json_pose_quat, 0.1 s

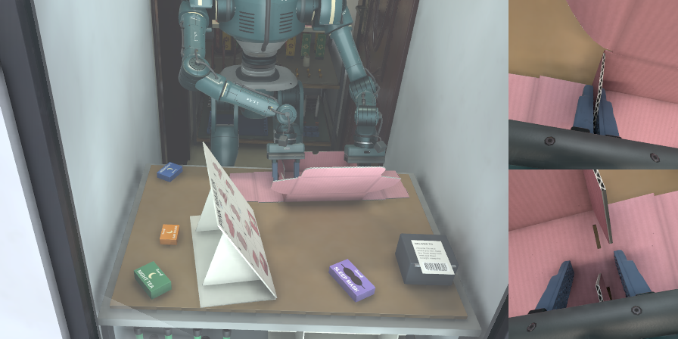R 513 34 830, 48 0 -88, -1 -100 0, 52. L 579 255 859, 38 -1 -92, -2 -100 1, 3. Base. Camera 1785 -225 1769, -82 10 -57, 10 99 4
{"right": {"position": [0.513, 0.034, 0.830], "rotation": [0.000, -0.968, 0.008, -0.250], "gripper": 0.052}, "left": {"position": [0.579, 0.255, 0.859], "rotation": [0.006, 0.981, -0.010, 0.196], "gripper": 0.003}, "base": [0.000, 0.000, 0.000]}

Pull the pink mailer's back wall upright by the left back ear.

{"right": {"position": [0.512, 0.031, 0.810], "rotation": [-0.004, -0.966, 0.016, -0.257]}, "left": {"position": [0.562, 0.255, 0.841], "rotation": [0.004, 0.982, -0.014, 0.187], "gripper": 0.004}}
